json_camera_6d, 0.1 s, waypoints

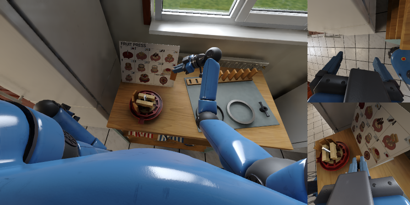R 135 -202 737, -68 11 73, 35 -83 44, 11. L -476 71 663, -30 20 93, 87 46 18, 94. Base. Camera 785, 0 -48 -88
{"right": {"position": [0.135, -0.202, 0.737], "rotation": [-0.648, -0.552, -0.525, 0.346, -0.827, 0.444], "gripper": 0.011}, "left": {"position": [-0.476, 0.071, 0.663], "rotation": [0.397, -0.863, 0.312, 0.867, 0.464, 0.181], "gripper": 0.094}, "base": [0.000, 0.000, 0.000]}

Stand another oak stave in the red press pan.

{"right": {"position": [0.106, -0.202, 0.731], "rotation": [-0.664, -0.500, -0.556, 0.257, -0.851, 0.458], "gripper": 0.000}, "left": {"position": [-0.476, 0.071, 0.663], "rotation": [0.397, -0.863, 0.311, 0.867, 0.464, 0.181], "gripper": 0.094}, "base": [0.000, -0.001, 0.000]}
